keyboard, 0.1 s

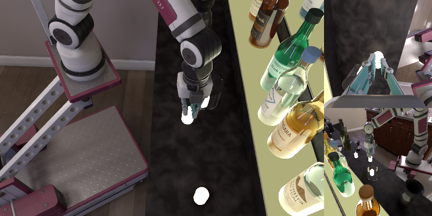R 91 640 417, 1 100 0, -100 1 -9, 13. Camera 777, 1 83 55, 100 -1 0

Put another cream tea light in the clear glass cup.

> d7 r9 w18 x4
